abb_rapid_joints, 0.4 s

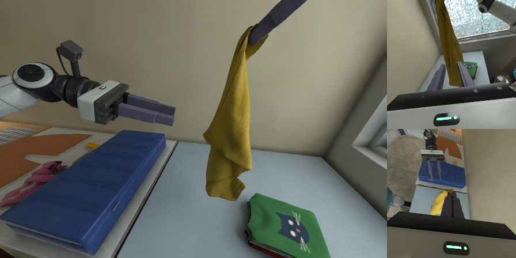R joints 124 27 -66 61 121 -92 -34, 492 -50 1390, 24 70 -67, 97 -11 23, 3. L joints 110 74 -88 112 147 -48 -50, 451 129 1224, 27 -91 -32, -96 -25 -11, 39. Torso joints 349. Base. Head 10 28. Camera 160 16 1346, 87 15 -47, 17 -98 0
T_ROB_R: MoveAbsJ [123.9,26.7,-65.7,61.2,121.0,-92.5,-33.8], vmax, fine, tool0;
T_ROB_R: g_MoveTo 2.7;
T_ROB_L: MoveAbsJ [110.0,73.5,-87.8,111.7,147.1,-48.3,-50.2], vmax, fine, tool0;
T_ROB_L: g_MoveTo 39.5;
Set_torso [348.8];
Set_base [0.0,0.0,0.0];
Set_head [10.0,27.9];

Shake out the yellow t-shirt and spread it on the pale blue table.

T_ROB_R: g_MoveTo 0.4;
T_ROB_L: MoveAbsJ [103.2,77.4,-87.7,115.3,150.9,-43.4,-58.6], vmax, fine, tool0;
Set_head [9.9,28.0];
